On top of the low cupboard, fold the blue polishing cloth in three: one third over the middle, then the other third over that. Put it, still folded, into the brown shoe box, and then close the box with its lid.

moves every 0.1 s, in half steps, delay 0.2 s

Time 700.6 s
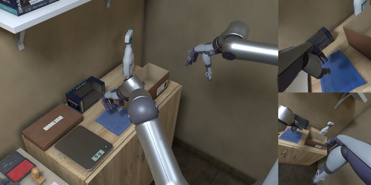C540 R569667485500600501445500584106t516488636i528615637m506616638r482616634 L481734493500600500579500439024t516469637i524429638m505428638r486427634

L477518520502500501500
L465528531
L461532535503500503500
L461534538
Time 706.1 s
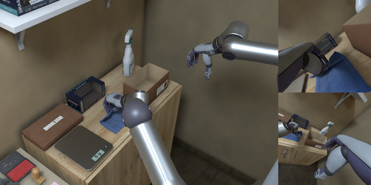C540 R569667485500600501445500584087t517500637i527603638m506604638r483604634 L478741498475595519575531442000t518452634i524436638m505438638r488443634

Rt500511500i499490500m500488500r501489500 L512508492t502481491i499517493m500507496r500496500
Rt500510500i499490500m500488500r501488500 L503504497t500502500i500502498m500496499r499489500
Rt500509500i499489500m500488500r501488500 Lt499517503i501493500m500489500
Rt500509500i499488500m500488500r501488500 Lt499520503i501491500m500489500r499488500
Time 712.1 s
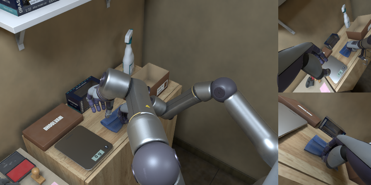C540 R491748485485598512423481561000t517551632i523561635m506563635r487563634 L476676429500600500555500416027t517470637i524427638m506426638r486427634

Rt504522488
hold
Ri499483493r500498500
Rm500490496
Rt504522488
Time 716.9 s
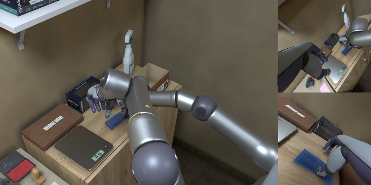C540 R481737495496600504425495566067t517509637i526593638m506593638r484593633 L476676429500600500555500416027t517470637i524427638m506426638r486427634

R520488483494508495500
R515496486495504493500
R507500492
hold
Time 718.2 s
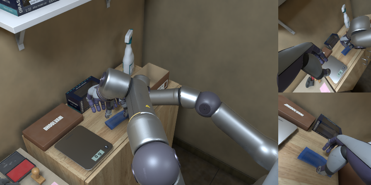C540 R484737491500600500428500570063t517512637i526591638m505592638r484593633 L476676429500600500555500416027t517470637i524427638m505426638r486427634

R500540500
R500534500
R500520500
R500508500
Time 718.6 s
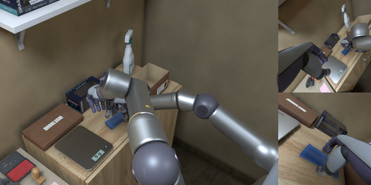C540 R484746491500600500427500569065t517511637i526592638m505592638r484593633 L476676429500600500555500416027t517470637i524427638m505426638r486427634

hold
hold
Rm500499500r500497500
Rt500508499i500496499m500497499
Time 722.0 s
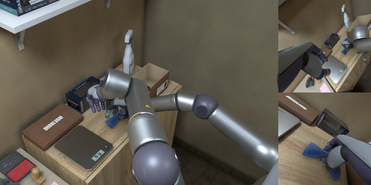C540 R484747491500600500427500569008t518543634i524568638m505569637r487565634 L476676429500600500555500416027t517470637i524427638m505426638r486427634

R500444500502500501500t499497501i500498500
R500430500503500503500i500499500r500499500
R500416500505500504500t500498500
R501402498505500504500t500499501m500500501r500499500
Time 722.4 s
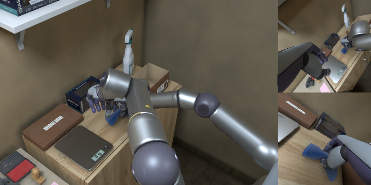C540 R484737492499600501427498569012t517539636i524567638m505568637r487564634 L476676429500600500555500416027t517470637i524427638m505426638r486427634

R506394505506498505500t500499501
R515404519506496505500
R522424530506496505500r500499500
R525448532505496504500m500499500
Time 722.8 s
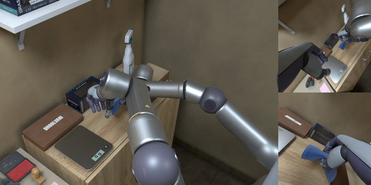C540 R485715493495600505427493568014t516537637i524567638m505568638r487563634 L476676429500600500555500416027t517470637i524427638m505426638r486427634

R519474524502496504500r500499500
R508490512
R500498503r500499500
hold
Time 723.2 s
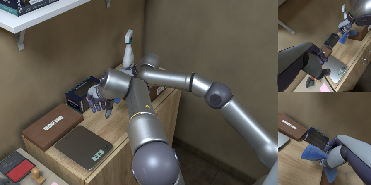C540 R489708499492599507425489566014t516537637i524567637m506568638r487562634 L476676429500600500555500416027t517470637i524427638m505426638r486427634

hold
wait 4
R503478505
R511460515502498501500
R530468542506496505500
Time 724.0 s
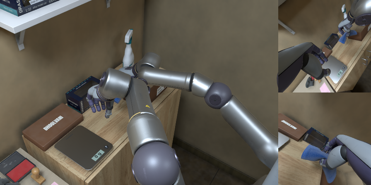C540 R489707498492599507425489566014t517537637i524567637m506568638r487562634 L476676429500600500555500416027t517470637i524427638m506426638r486427634

R548488569508496509500
R558496580508494512500
R559500581509494514500
R556502581511494512500
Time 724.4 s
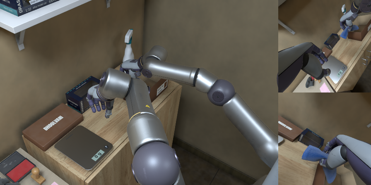C540 R496701510486598511424483563014t517537637i524567637m505568638r487562634 L476676429500600500555500416027t517470637i524427638m506426638r486427634

R559500584509494511500
R559500584508494512500
R556504581508494512500
R547524571506494508500
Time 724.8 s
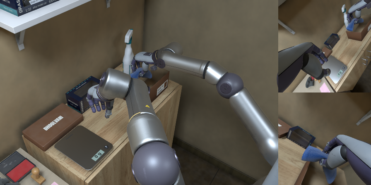C540 R509701528477596517423472557014t517537637i524567637m505568638r487562634 L476676429500600501555500416027t517470637i524427638m506426638r486427634

R536546553505496504500
R521566534500498497500
R508578515495500493500
R499584502494500492500
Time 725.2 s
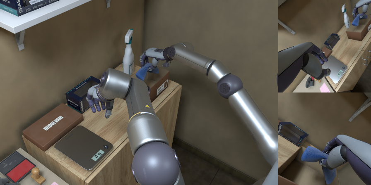C540 R518708542471594520423465553014t517537637i524567637m505568638r487562634 L476676429500600500555500416027t517470637i524427638m506426638r486427634

R500582500497500492500
R497582500497500492500
R497576500495500493500
R499572502495500493500
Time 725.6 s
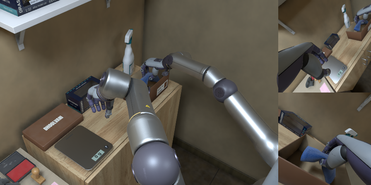C540 R519727543477596516421472554014t517537637i524566637m505568638r487562634 L476676429500600500555500416027t517470637i524427638m506426638r486427634

R500564500497500495500
R500550500
R500534500
R500516500t500495500i500505501m500505500r499507501
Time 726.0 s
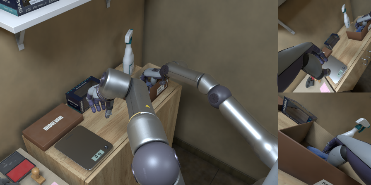C540 R519742543481597513420477555014t517537637i524566637m506568638r487562634 L476676429500600500555500416027t517470637i524427638m505426638r486427634

Rt500486500i501514501m500514500r498518501
Rt500480500i502519501m500518500r498522500
Rt500484500i501515500m500514500r499514499
Rt500490500r499510499
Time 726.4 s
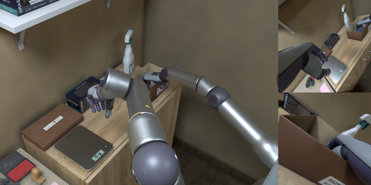C540 R519745543481597513420477555032t517528637i525576639m505577638r486574635 L476676429500600500555500416027t517470637i524427638m506426638r486427634

R500502500t500493500
Rt500494500
Rt500494500
hold
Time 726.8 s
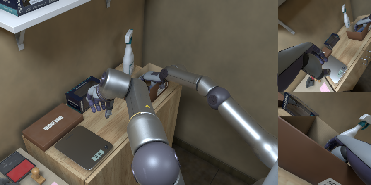C540 R519745543481597513420477555053t517518637i526587638m505587638r485587634 L476676429500600500555500416027t517470637i524427638m506426638r486427634

Rt500495500
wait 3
R500500500
R500486500
R500466500500500503500
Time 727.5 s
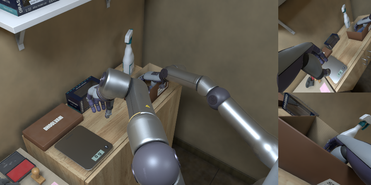C540 R519745543482597513420478555057t516514637i526587638m505587638r485588634 L476676429500600500555500416027t517470637i524427638m506426638r486427634

R500452500502500504500t500502500
R500446500503500503500t500503500
R500434500505500504500t500503500
R503420500505500507500
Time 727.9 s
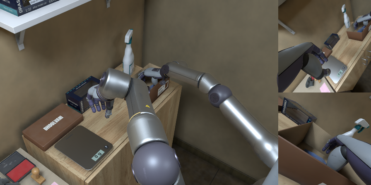C540 R519735543480597514420475555058t517513637i526587638m506587638r485588634 L476676429500600500555500416027t517470637i524427638m505426638r486427634

R501414498505500510500
R501418498506500511500
R501436498506500508500
R503456500505500507500
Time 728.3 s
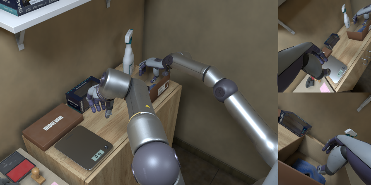C540 R519717543473595518422468554056t517515637i526587638m505587638r485588634 L476676429500600500555500416027t517470637i524427638m506426638r486427634

R500480500
hold
hold
hold
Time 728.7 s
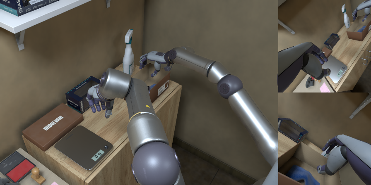C540 R519711543471593520423464553056t517515637i526587638m505587638r485588634 L476676429500600500555500416027t517470637i524427638m505426638r486427634

R500524500498502496500t500503500i500497500m500497500r500497500
R498548499494502492500t500508500i499491500m500491500r501492500
R497564497491504489500t500512500i499487500m500487500r501488500
R497564500492504488500t500511500i499487500m500487500r501488500
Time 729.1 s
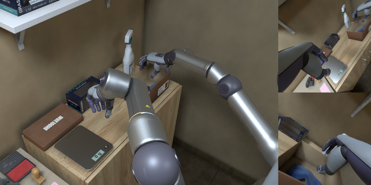C540 R519717543474595518422468554050t517518637i525584638m505584638r485585634 L476676429500600500555500416027t517470637i524427638m505426638r486427634

R498568499492502488500t500511500i499493500r501489500
R500566500492502491500t500509500i499494500m500494500r500495500
R502560501495502493500t500503499i500495499m500497499r500496500
R501558498497500495500t501514496i499488497m500493498
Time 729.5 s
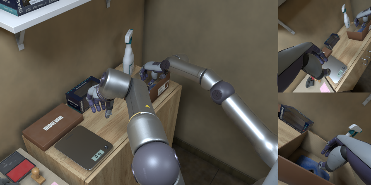C540 R519729542481597513421477557025t517530637i524572638m506571638r486571634 L476676429500600500555500416027t517470637i524427638m505426638r486427634

R501544498t500502500i500499500m500499500
R500532500t500507499i500496499m500498500r501494500
R500526500t499495502i500505501m500502501r500499500
R500524500t500497501r500501500
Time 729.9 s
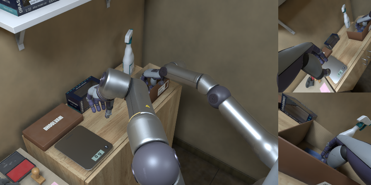C540 R519741542484598511421481558012t517538636i524565637m506567637r487568634 L476676429500600500555500416027t517470637i524427638m506426638r486427634

R500514500
R500502500
R500484500t500497501
R500464500
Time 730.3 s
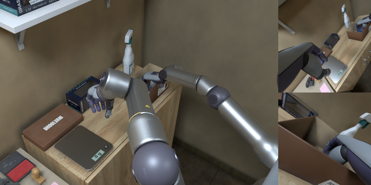C540 R519744542484598511421481558015t517537636i524568638m505568638r487569634 L476676429500600500555500416027t517470637i524427638m506426638r486427634

R499448502502500501500
R497440500505500504500t499500500
R498426499506500508500t500501500
R500414500506500511500
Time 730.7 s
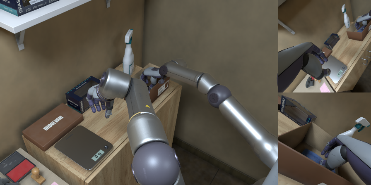C540 R519734542483598513421479558017t517534637i524568638m506568638r487569634 L476676429500600500555500416027t517470637i524427638m505426638r486427634

R500416500506500511500
R500424500508500509500
R500440500506500508500
R500458500505500507500
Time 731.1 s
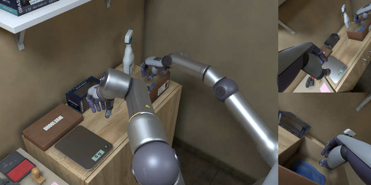C540 R518716542475595518423469557016t517535637i524568638m505568638r487569634 L476676429500600500555500416027t517470637i524427638m505426638r486427634

R500480500
R500494500
hold
hold
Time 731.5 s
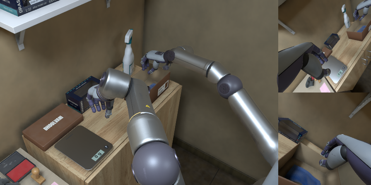C540 R518710543473594520424466556016t517535637i524568638m506568638r487569634 L476676429500600500555500416027t517470637i524427638m505426638r486427634

L484514515500496500500
L467530532500494500500
L452546546500492500500
L441554555502490501500
L439558561500490503500
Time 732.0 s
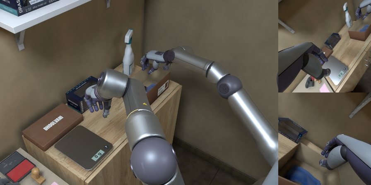C540 R518710543473594520424466556016t517535637i524568638m506568638r487569634 L472680434500600500557500418027t517470637i524427638m506426638r486427634

L439558561500490503500
L436560561502488501500
L436560561503488503500
L435558562503490503500
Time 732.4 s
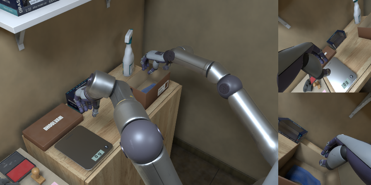C540 R518710543473594520424466556016t517535637i524568638m505568638r487569634 L460691445500600500562500422027t517470637i524427638m505426638r486427634

L435558562503490503500
L436560561502488501500
L436558561502488501500
L435558562502488504500
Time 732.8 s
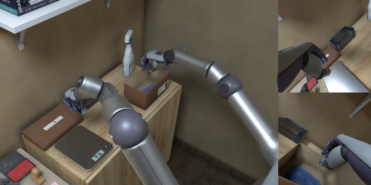C540 R518710543473594520424466556016t517535637i524568638m506568638r487569634 L444706460499600501570502428027t517470637i524427638m505426638r486427634

L435558562502488504500
L441558558502490501500
L448558547502492501500
L460556534
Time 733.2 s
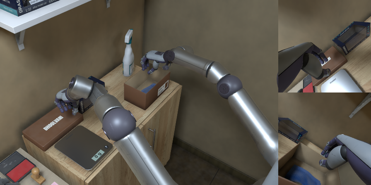C540 R518710543473594520424466556016t517535637i524568638m505568638r487569634 L430720474498600502576502434027t517470637i524427638m505426638r486427634

L470556525500498503500
L479554518
L482552514
L489540506
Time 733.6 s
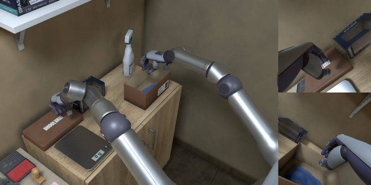C540 R518710543473594520424466556016t517535637i524568638m506568638r487569634 L423732480498600502577503437027t517470637i524427638m506426638r486427634

L496528505
L499512502
hold
hold
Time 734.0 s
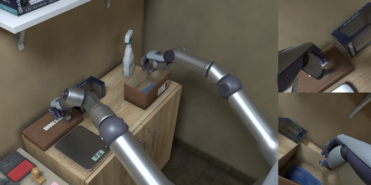C540 R518710543473594520424466556016t517535637i524568638m506568638r487569634 L421740482497600502577503437027t517470637i524427638m505426638r486427634

hold
L500504500
L500506500
L505506497
L508506494t500501500
L512506492
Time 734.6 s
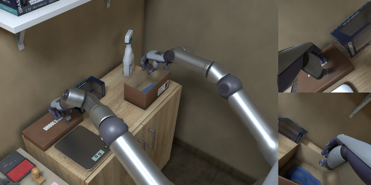C540 R518710543473594520424466556016t517535637i524568638m505568638r487569634 L421740481497600502577503437025t516468636i524427638m505426638r486427634

L514506491t500504501
L514504491t500506501
L512502492t500507502
L507492495
